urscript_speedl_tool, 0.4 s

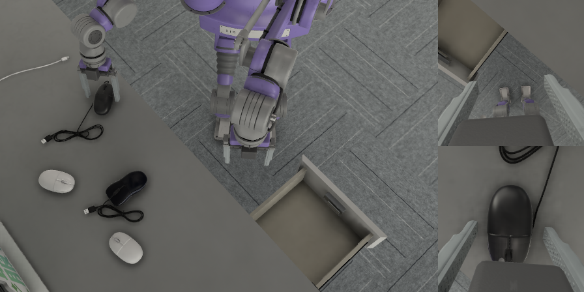R -363 1242 724, -4 97 -25, -99 0 16, 80. L 57 1020 421, 0 100 0, -100 0 7, 80. Camera 2021, -1 91 41, 100 1 0

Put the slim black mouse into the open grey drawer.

speedl(in_tool([0.001, 0.002, 0.026, 0.00, 0.00, 0.00]), a=5) # right
rq_move(0) # right
speedl(in_tool([0.000, 0.000, 0.000, 0.00, 0.00, 0.00]), a=5) # left
rq_move(0) # left
